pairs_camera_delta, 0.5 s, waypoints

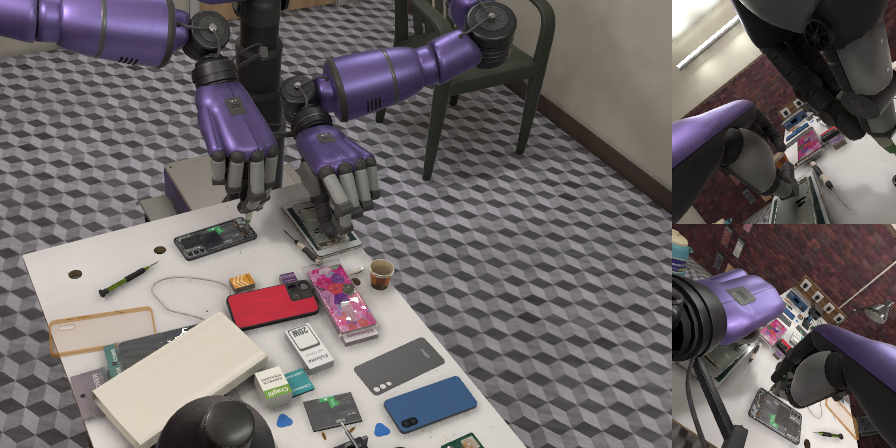R -179 -51 1651, -8 83 55, 54 50 -68, 0, tips 28 71 217, 42 92 220, 10 89 219, -18 75 98, -39 73 89. L 4 28 1643, 18 98 8, -36 0 93, 12, tips 29 -54 196, 30 -110 198, 11 -76 130, -17 -70 116, -37 -69 104. Camera 1126, 8 -77 -64

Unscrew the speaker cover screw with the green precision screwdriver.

R: position x=-5 y=+1 z=+1 rotation rx=+3.6 ry=-23.7 rz=-21.8 thumb thumb_x=+0 thumb_y=+8 thumb_z=-3 index index_x=-2 index_y=-7 index_z=-2 middle middle_x=+0 middle_y=-3 middle_z=-1 ring ring_x=-1 ring_y=+0 ring_z=+0 little little_x=+1 little_y=+0 little_z=+0 | L: position x=+0 y=+0 z=+0 grip=-1 thumb thumb_x=+0 thumb_y=+0 thumb_z=+0 index index_x=+0 index_y=+0 index_z=+0 middle middle_x=+0 middle_y=+0 middle_z=+0 ring ring_x=+0 ring_y=+0 ring_z=+0 little little_x=+0 little_y=+0 little_z=-1
